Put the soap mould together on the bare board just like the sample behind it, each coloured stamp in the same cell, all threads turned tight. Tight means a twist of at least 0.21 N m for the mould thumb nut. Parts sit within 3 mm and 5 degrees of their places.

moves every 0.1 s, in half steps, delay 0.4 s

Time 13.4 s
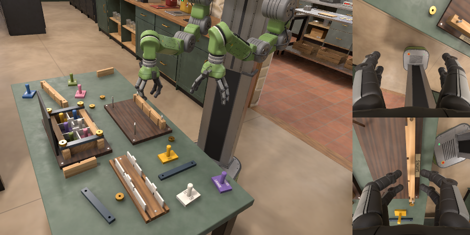C534 R480646509500600499583500555038t518473646i518527646m482527646r482473646e521599574 L547626482500600500416500555126t518574647i518426647m482426647r482574647e601588529

R501500503
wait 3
B504499497
B511498491
B521497484
B529496478
B537495473
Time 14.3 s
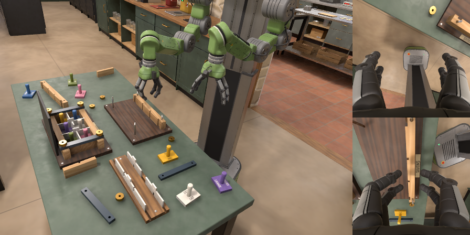C534 R480646510500600499583500555038t518473646i518527646m482527646r482473646e521599574 L547626482500600500416500555126t518574647i518426647m482426647r482574647e601588529

B543494467
B548493463
B552491459
B555491458
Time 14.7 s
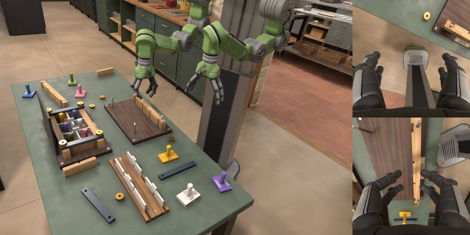C534 R473646509500600499585501552038t518473646i518527646m482527646r482473646e515599571 L538626479500600500419500558126t518574647i518426647m482426647r482574647e594589523

B557490456
B557490456
B557490456
B554492459
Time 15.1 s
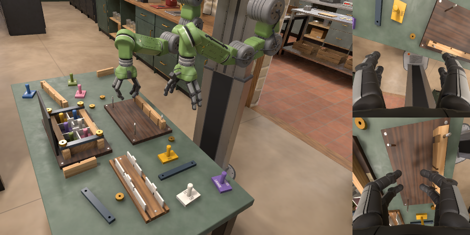C534 R452646506500600499590500543038t518473646i518527646m482527646r482473646e501599564 L514626469500600500425500566126t518574647i518426647m482426647r482574647e575589509

B550493462
B544493466
B538494470
B531495476
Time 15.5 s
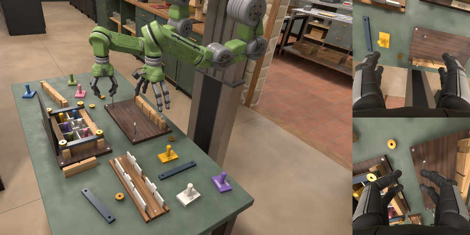C534 R426647507500600499595500532038t518473646i518527646m482527646r482473646e482599559 L483626463500600500434500575126t518574647i518426647m482426647r482574647e548588494

B524497482
B515498488
B507499494
hold
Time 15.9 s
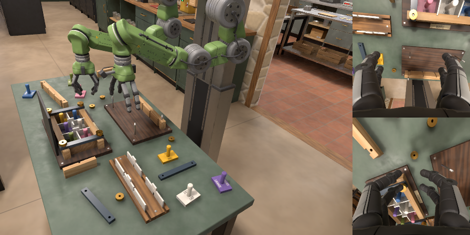C534 R406647510500600499598500522038t518473646i518527646m482527646r482473646e467599556 L458626460500600500441500581126t518574647i518426647m482426647r482574647e527588485

hold
hold
hold
hold
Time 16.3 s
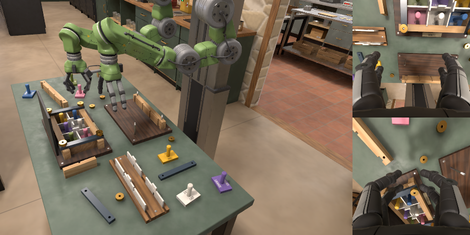C534 R398647512500600499598500518038t518473646i518527646m482527646r482473646e461599555 L448626460501600500445500583126t518574647i518426647m482426647r482574647e518588482

E502501
E519507
E547517
E574526
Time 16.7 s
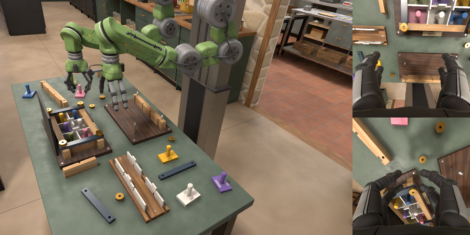C534 R399646512500600499598500518038t518473646i518527646m482527646r482473646e461599555 L449626460500600500445500583126t518574647i518426647m482426647r482574647e518588482

E586530
E573526
hold
hold
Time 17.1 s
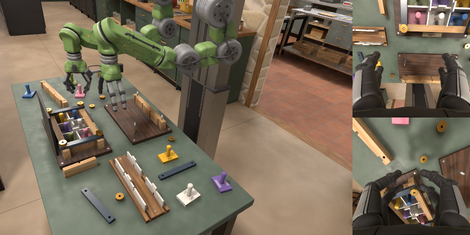C534 R398647512500600499598500518038t518473646i518527646m482527646r482473646e461599555 L448626460500600500445500583126t518574647i518426647m482426647r482574647e518588482

hold
hold
hold
hold
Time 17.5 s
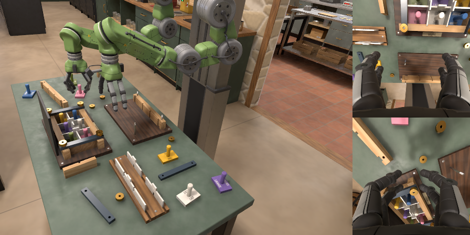C534 R399646512500600499598500518038t518473646i518527646m482527646r482473646e461599555 L449626460500600500445500583126t518574647i518426647m482426647r482574647e518588482

hold
R495502504500510500500t500496500i500504500m500504500r500496500 L498508492t500495500i500505500m500505500r500495500
R486504510503524499500 L493516478t500489500i500511500m500511500r500489500
R471508519503548499500 L481522456500498500500t500488500i500512500m500512500r500488500
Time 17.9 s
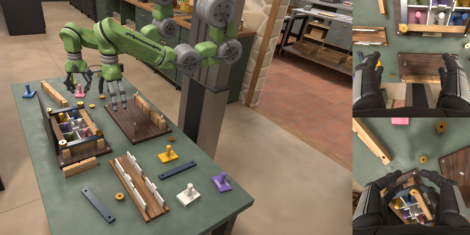C534 R399646512500600499598500518038t518473646i518527646m482527646r482473646e461599555 L449626460500600500445500583126t518574647i518426647m482426647r482574647e518588482

R458510527500570500500 L471524435500496500500t500490500i500511500m500511500r500489500
R445514535499592502500e483508501 L462528412t500493500i500511500m500511500r500489500e451502458
R437516540500604500500e483498503 L455532395499496502500t500495500i500511500m500511500r500489500e443498448
R433518542500610500500 L451534386499494502500t500495500i500511500m500511500r500489500
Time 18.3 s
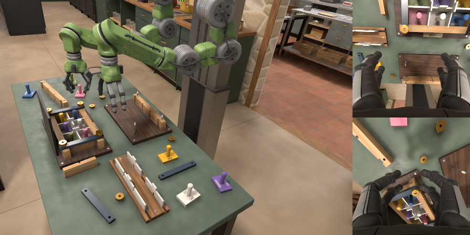C534 R397647513500600500599500511043t518470646i518529646m482529647r482471646e460599555 L448628458500600500445500583122t518569647i518431647m482431647r482569647e517589481

R432518544500610500500 L451536383498494503500t500494500i500511500m500511500r500489500
R432516544502610501500 L455538391498496503500t500493500i500511500m500511500r500489500
R433518542502610501500 L459544403498496503500t500492500i500511500m500511500r500489500
R433518542502612501500 L469548424t500491500i500512500m500512500r500488500
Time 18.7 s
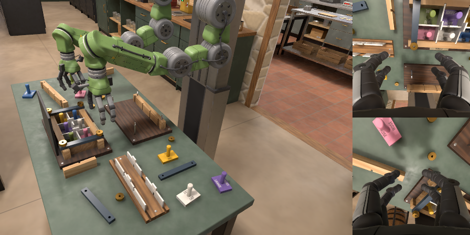C534 R387650519500600500588500453046t518469646i518531646m482531647r482469646e454600555 L440634441501600501443500582096t518558647i518445647m482445647r482555647e507590473

R435518543501610503500 L480550448t500491500i500512500m500512500r500488500
R437518544501608503500 L490554472t500491500i500512500m500512500r500488500
R441518542499604502500 L498556489498498503500t500491500i500505500m500505500r500495500
R451516534499586502500 L501554498t500488500i500506500m500506500r500494500
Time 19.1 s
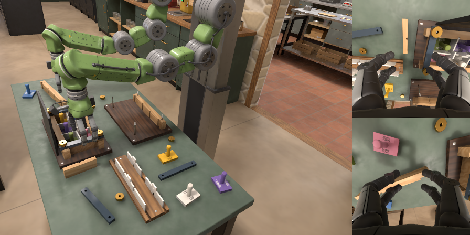C534 R372654528501600500529500404046t518469646i518531646m482531647r482469646e443601555 L430642419502600501440500580076t518550647i518458647m482458647r482542647e494588460

R463514526501566503500 L503548502t500488500
R478512514501540503500 L503532499t500497499i500507498m500507498r500493498
R491510506501520503500 L503520499t500490497i500518495m500518495r500482495
L503508499t500498499i500502499m500502499r500498499
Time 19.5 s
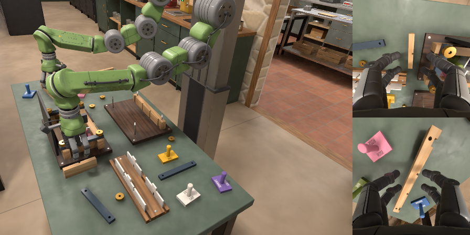C534 R358658536501600500455500411046t518469646i518531646m482531647r482469646e433600557 L427654412501600501439500579052t518539647i518470647m482470647r482530647e490590455

R504502501500502500500 Lt500491498i500508498m500508498r500492498
Lt500501502i500491503m500491503r500509503
Li500493502m500493502r500507502
hold
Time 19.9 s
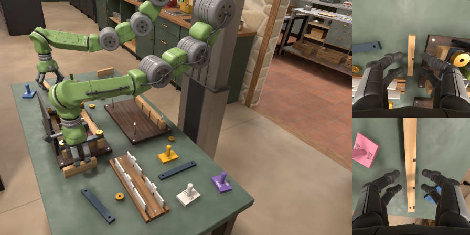C534 R352662540500600500428500430046t518469646i518531646m482531647r482469646e428599558 L427661412501600500439500579035t518529646i518478645m482478645r482522645e491592455

Lt500501500
hold
hold
L506496502
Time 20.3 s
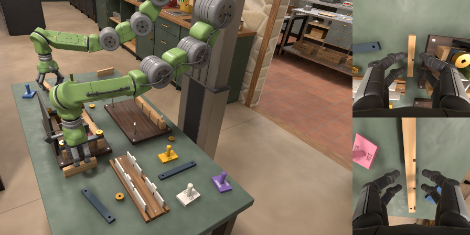C534 R353662540501600500428500431046t518469646i518531646m482531647r482469646e428599558 L427662412500600500439500579031t518525646i518478646m482478646r482522646e491593455

hold
hold
hold
R506504499t500503500i500498500m500497500r500503500 L504506501500504500500t500497500i500503500m500503500r500497500
R509512497501498503500i500496500m500496500r500504500 L506514499499506502500i500504499m500504499r500496499
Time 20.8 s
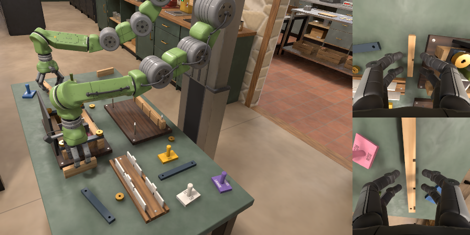C534 R353662540501600500428500431046t518469646i518531646m482531647r482469646e428599558 L427662412500600500439500579035t518526646i518475647m482475647r482525647e491593455

R508526498t500511497i500484496m500484496r500516496 L506528499t500491497i500513496m500513496r500487496
R506534499t500503500i500497500m500498500r500502500 L504536501t500498500i500503500m500503500r500497500
R503530499t500508499i500490498m500489498r500510498 L503534502t500494498i500509498m500509498r500491498
R503520499t500499502i500502502m500502502r500498502 L502522501t500501501i500498502m500498502r500502502
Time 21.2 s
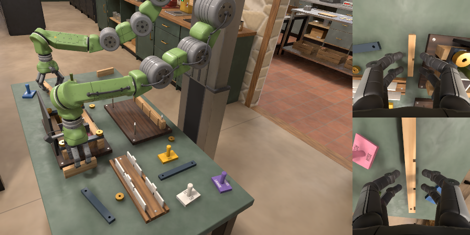C534 R353663540500600500428500431044t518470646i518530646m482530647r482470646e428599558 L428662412500600500440500580033t518525646i518475647m482475647r482525647e491593455

R502508501t500505501i500495501m500495501r500505501 Lt500495501i500504501m500504501r500496501
Ri500498502r500502502 Lt500492502i500501502m500501502r500499502
Rt500505500r500504500 L503498499t500492501i500503501m500503501r500497501
Rt500505500i500495500m500495500r500500501 Li500504500m500504500r500496500
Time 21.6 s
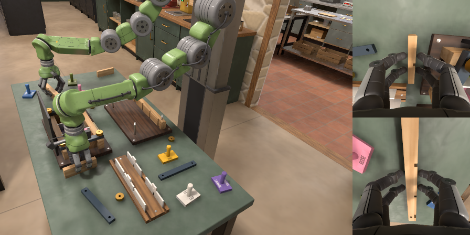C534 R353669539500600500428500430027t518478646i518521645m482521645r482479645e429601558 L428669411500600500441500581019t518519645i518483645m482483645r482517645e491595455

R503498499t500501499i500498499m500499499r500502499 Lt500498499i500503499m500502499r500498499
Rt500510496i500484494m500484494r500516494 Lt500489495i500516494m500514494r500486494
Rt500519491i500472486m500472486r500529486 Lt500481491i500526487m500525488r500475488
Rt500524489i500466482m500466482r500535482 Lt500480490i500528486m500527487r500474487
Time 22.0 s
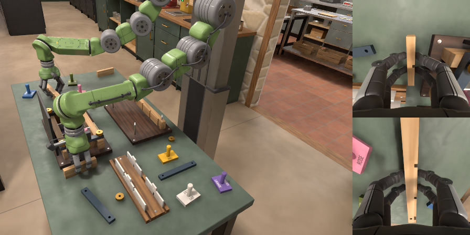C534 R353670540499600500428500430022t518481647i518519647m482519647r482481647e429601558 L428670411500600500441500581013t518513647i518484647m482485647r482515647e491595455

Rt500524489i500466482r500535482 Lt500481491i500526487m500525488r500476488
Ri500467482m500467482 Lt500483491i500525487m500524488
R503486499t500523489r500533482 Lt500483492i500524488m500523489r500478489
R504476501i500467483m500467483 Lm500522489
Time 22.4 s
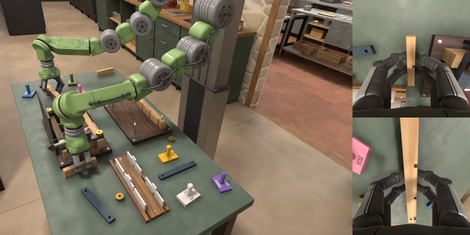C534 R353670539500600500428500430018t518483646i518517646m482517646r482483646e429601558 L428670411500600500441500581010t518512647i518486646m482487646r482513646e491595455

R511464498500494500500t500522489i500468483m500468483r500532483 Lt500484492
R523458491500484500500
R542450480500466500500
R565446471500448500500
R592444460501426498500
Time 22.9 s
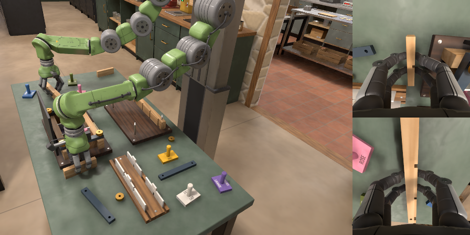C534 R353667539499600500429500430018t518483646i518517646m482517646r482483646e429601558 L428670411500600500441500581010t518512646i518486646m482487646r482513646e491595455

R611442449501410498500
R623444442501398498500
R624444441501396498500
R624448441502394497500
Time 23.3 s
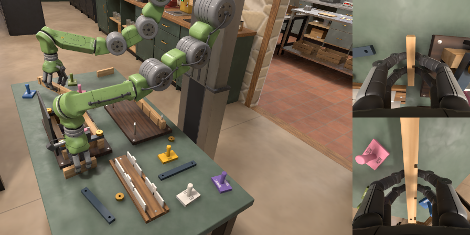C534 R363658535499600500450499413018t518483646i518517646m482517646r482483646e436603557 L428670411500600500441500581010t518512646i518486646m482487646r482513646e491595455

R625452442502394497500
R625460442502394497500
R625468442502396497500
R625478442502394497500e559468513 Le497500498
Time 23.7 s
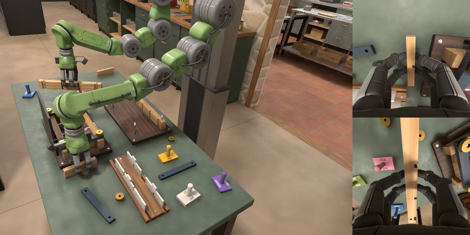C534 R387646524498600500518500402018t518483646i518517646m482517646r482483646e453605557 L428670411500600500441500581010t518512646i518486646m482487646r482513646e491595455

R625488442499394497500
R625496442499394497500
R625506442501396498500
R619510447501400498500
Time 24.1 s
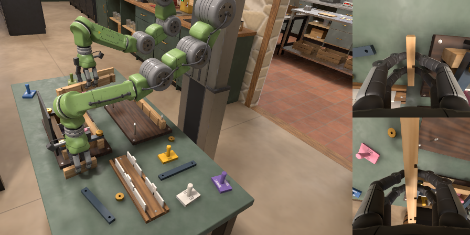C534 R412639512498600500579502439018t518483646i518517646m482517646r482483646e468600558 L428670411500600500441500581010t518512646i518486646m482487646r482513646e491595455

R609516452501408498500
R588520462499426497500
R564522473499446497500
R537522484499470497500
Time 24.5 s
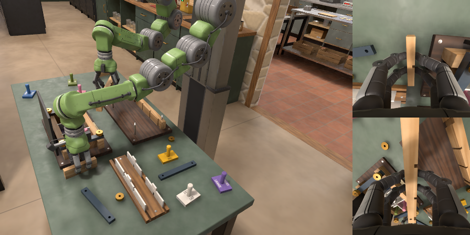C534 R437639500498600500600502508018t518483646i518517646m482517646r482483646e478596562 L428670411500600500441500581010t518512646i518486646m482487646r482513646e491595455

R519522493498486499500
R506518499
R503514502
R501510503
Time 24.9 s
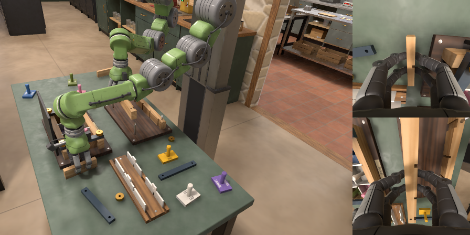C534 R452643492499600500585501552018t518483646i518517646m482517646r482483646e481597562 L428670411500600500441500581010t518512646i518486646m482487646r482513646e491595455

hold
R502500501500500500500
R502498501
hold
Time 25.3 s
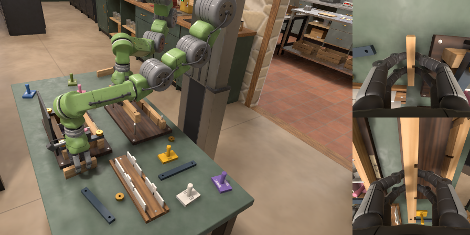C534 R454647492499600500583501555018t518483646i518517646m482517646r482483646e482599562 L428670411500600500441500581010t518512646i518486646m482487646r482513646e491595455

hold
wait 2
R499500504 L501496506
hold
L501498503
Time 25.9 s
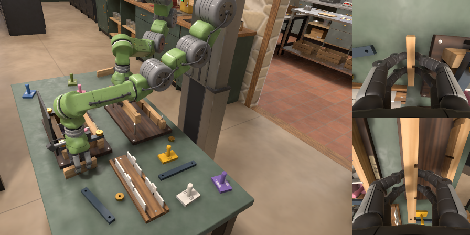C534 R454647492499600500583500555018t518483646i518517646m482517646r482483646e482600563 L428670411500600500441500581010t518512646i518486646m482487646r482513646e491595455

hold
Lt500483492i500525487m500523489r500479490
hold
R503500499
R502504497501498498500
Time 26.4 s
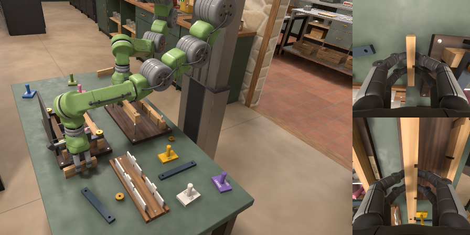C534 R453648492500600500583500555018t518483646i518517646m482517646r482483646e482600563 L428670412500600500441500581010t518512646i518486646m482487646r482513646e491596455

R502512497
R503518499
R502516501
R502508501497500501500
R502504501
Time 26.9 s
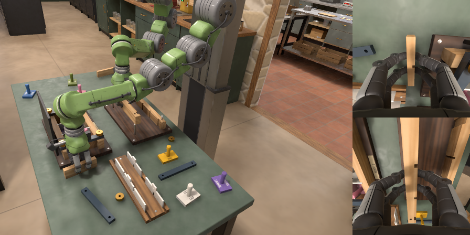C534 R453649491500600500583500556018t518483646i518517646m482517646r482483646e481600562 L428670412500600500441500581010t518512646i518486646m482487646r482513646e491595455

hold
hold
hold
R502504501
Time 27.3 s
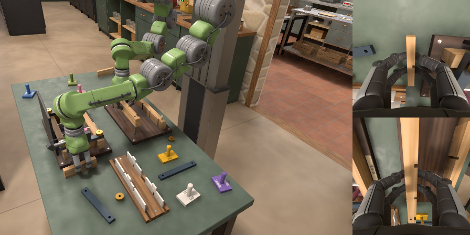C534 R453652491500600500583500556018t519483646i518517646m482517646r482483646e481601562 L428670412500600500441500581010t518512646i518486646m482487646r482513646e491595455

R502514501
R500530500e498506499
R502542501
R502546501
R502546501
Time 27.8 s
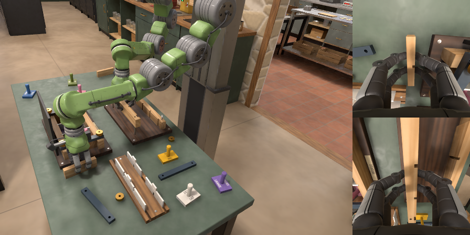C534 R453653491500600500583500556018t519483646i518517646m482517646r482483646e482602562 L428670412500600500441500581010t518512646i518486646m482487646r482513646e491595455

R502534501
R502524501t500517493i500474488m500474488r500526488
Rt500506498i500491497m500491497r500509497
R502502501t500499500i500501500m500501500r500499500
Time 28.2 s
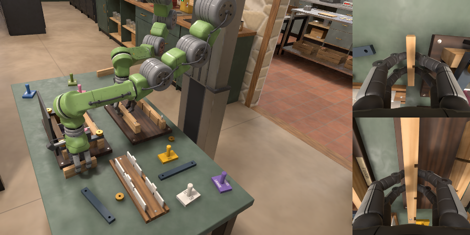C534 R453661491500600500583500556018t519484646i518517646m482517646r482483646e482604563 L428670412500600500441500581010t518512646i518486646m482487646r482513646e491595455

Rt500499500i500501500m500501500r500499500
Rt500498500i500501500m500501500r500499500
Rt500498500i500502500m500502500r500498500
R502496501t500494500i500506500m500506500r500494500 L502494501
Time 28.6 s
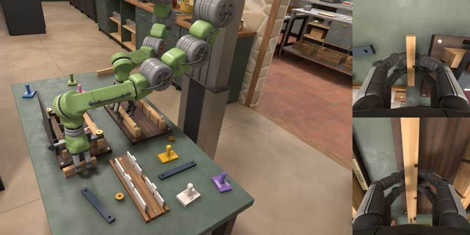C534 R453666491500600500583500556020t519482646i518518646m482518646r482482646e482606563 L428670412500600500441500581010t518512646i518486646m482487646r482513646e491595455

R502482501t500493500i500508500m500508500r500492500 L502478501
R501466503t500498500i500503500m500503500r500497500 L502460504
R501452503t500498500i500502500m500502500r500497500 L503440507500496500500
R498446503 L504428515500492500500
R486446507500504500500m500501500r500499500 L507418533500476500500
R466450511503510499500 L513418559501456498500
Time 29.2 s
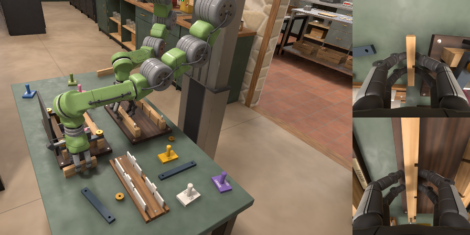C534 R453664491500600500583500556032t519476646i518524647m482524646r482477647e482606563 L428669411500600500441500581010t518512646i518486646m482487646r482513646e491595455

R441458520503516499500 L518420592501430498500
R415464530500522500500 L523428617501412498500
R394470540500528500500 L526440633501398498500
R381474548502532501500 L528454641502392497500
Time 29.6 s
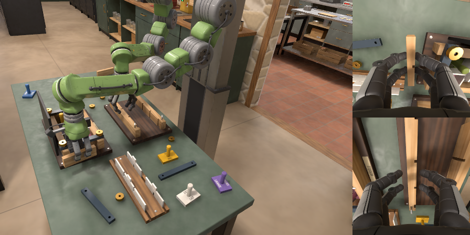C534 R452654491500600499583501555035t519475646i518526647m482525646r482474647e482602563 L428655414499600500435500576010t518512646i518486646m482487646r482513646e493594458

R377480555502534501500 L529470644504390498500
R378484560501534503500 L529482644504388498500
R382490568501534503500 L530492643504388498500
R387494576501534503500 L530498643504388498500
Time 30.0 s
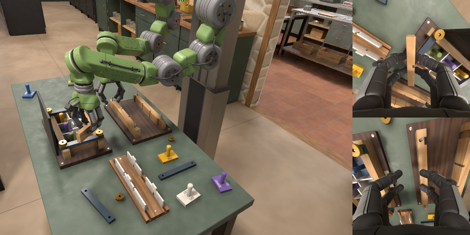C534 R436647497501600500591499542035t519474646i518526647m482526646r482474647e478599560 L433640435498600499404499529010t518512646i518486646m482487646r482513646e501597470

R394498586501534503500 L530504643504390498500
R403500594501534503500e456490512 L530508643503390499500
R416506605502534501500 L530514643501390498500
R429508614502534501500 L530518643503390499500
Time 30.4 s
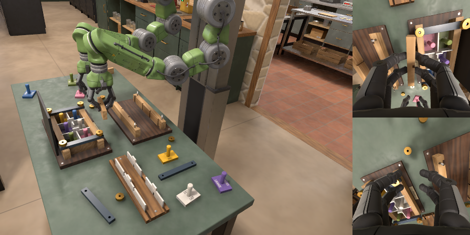C534 R411644509501600500598499520035t519474646i518526647m482526646r482474647e468596558 L438636464499600499412498453010t518512646i518486646m482487646r482513646e509601482

R444512624501534503500 L530524638503392499500
R459516629502534504500 L529526630503398499500
R479518633503534502500 L524530608503416499500
R495518634502534501500 L519532583503436499500
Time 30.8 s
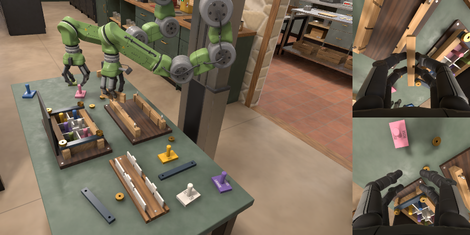C534 R391644527501600499600499496035t519474646i518526647m482526646r482474647e459595560 L444637493499600499470498405010t518512646i518486646m482487646r482513646e516603490

R509518634502534501500 L514536550503460499500
R524522634502534501500 L509536526503478499500
R535522632503534499500 L504536508
R544524628503534499500 L503530499502498501500
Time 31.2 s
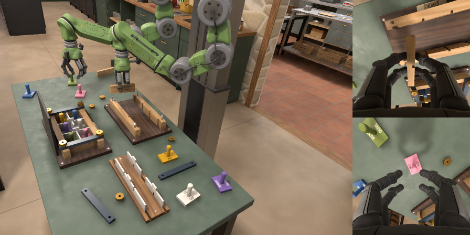C534 R381647554501600499596499472035t519474646i518526647m482526646r482474647e456596567 L449642519500600499537499407010t518512646i518486646m482487646r482513646e517608497

R554524625503534499500 L504522498
R559524624502534501500 L503512499
R560522615503532499500
R561520603503528499500
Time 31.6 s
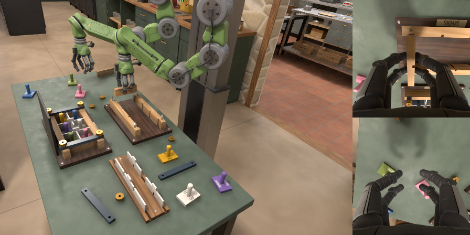C534 R384651581500600499586499450035t519474646i518526647m482526646r482474647e461599574 L451650526500600499555499416010t518512646i518486646m482487646r482513646e517614499

R551520582503524499500e518500512 Le513464494
R539518560501518498500
R525516534501510498500
R513512516502504501500
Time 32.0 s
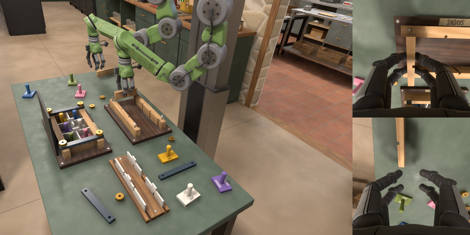C534 R395656606500600499572499431035t519474646i518526647m482526646r482474647e467602579 L451653526500600500555500416010t518512646i518486646m482487646r482513646e518616498

R507508504502502501500
R503504499
hold
hold
